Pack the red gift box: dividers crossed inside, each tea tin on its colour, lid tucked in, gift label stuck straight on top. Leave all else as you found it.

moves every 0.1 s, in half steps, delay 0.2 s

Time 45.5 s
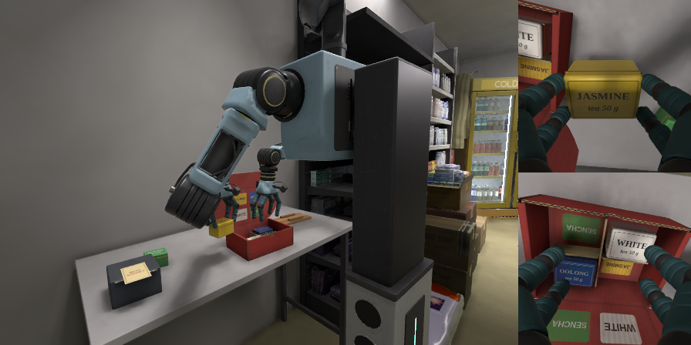C506 R507563472493600500436496423072t519456631i519545631m481544631r481456631e571486515 L467562450497600502432499426066t519540631i519457631m481458631r481540631e464527376

R591460581506432506500 L570524608503522499500
R579464586504434512500 L555540583503518499500
R565466589500434519500 L530550547
R551468592499436525500 L513542517
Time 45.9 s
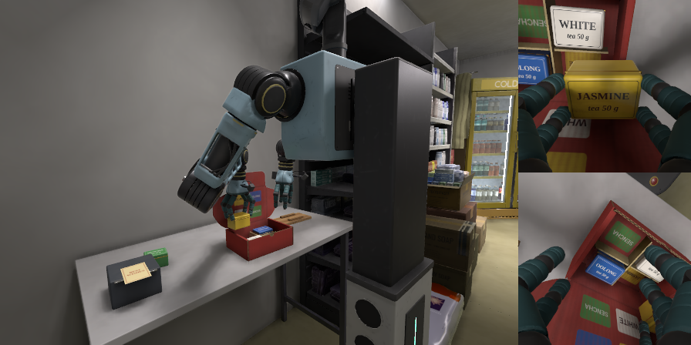C506 R525555486490600502473499404073t519456631i519545631m481544631r481456631e592476522 L480564471498600501423499437066t519540631i519457631m481458631r481540631e465525398

R539470594496440530500 L502526501
R527474594494442534500
R516478597490444536500
R509480597489446538500
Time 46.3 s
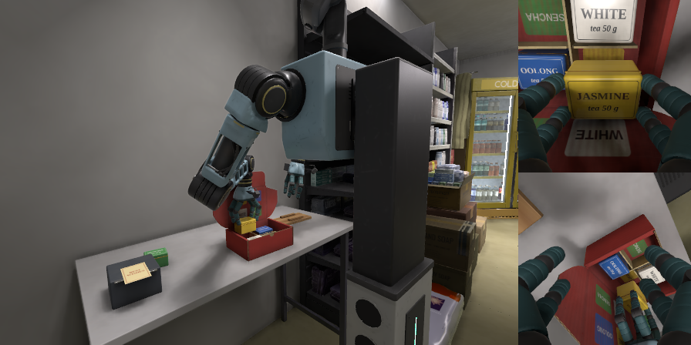C506 R534550502477597494512497401073t519456631i519545631m481544631r481456631e618472518 L484571478498600502420499440066t519540631i519457631m481458631r481540631e468526402

R503482595488448539500
R500484580490456536500
R498486560494466529500
R497488536497478520500
